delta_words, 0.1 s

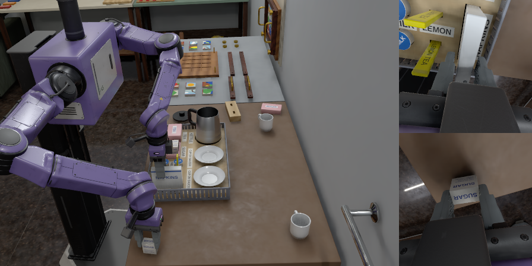R -192 890 771, 0 100 0, 99 0 -17, 40. L -170 833 1029, 0 100 0, -2 0 -100, 33. Base. Camera 937, -3 56 83, 100 5 0

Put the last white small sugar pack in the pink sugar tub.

R right 1 up 29 away 7 tipaway 0 close 2 L up 10 open 4 B500500500
